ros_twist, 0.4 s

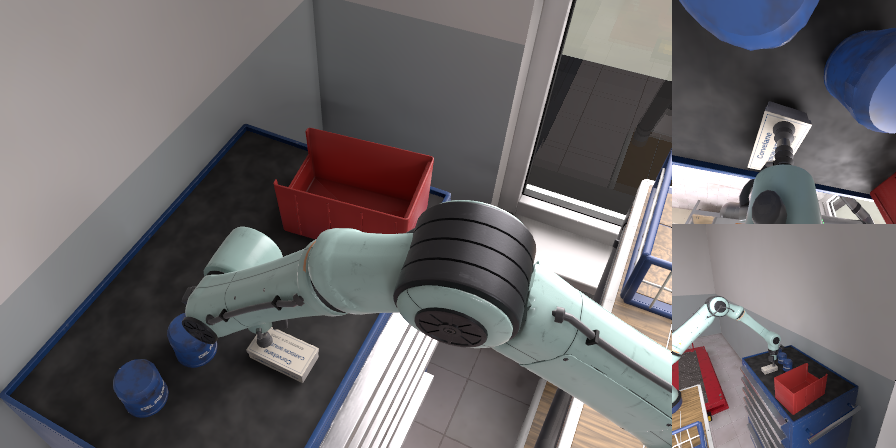R 286 -679 25, 0 0 -100, -84 -55 0, 0. Camera 650 -317 890, -55 -33 -77, -47 88 -4

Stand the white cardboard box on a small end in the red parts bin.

twist: {linear: {x: -0.033, y: -0.008, z: 0.136}, angular: {x: -0.05, y: 0.00, z: 0.01}}
gripper: {position: 0.000}
